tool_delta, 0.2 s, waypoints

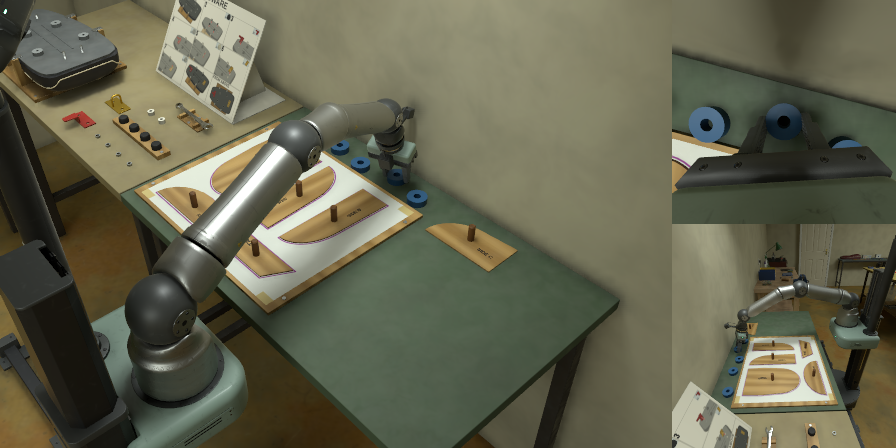R 120 1099 1454, 15 95 27, 87 0 -49, 47. Base. Camera 1119, -2 65 76, 100 3 0

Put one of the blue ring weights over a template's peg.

R506499474500500500491 B500500500
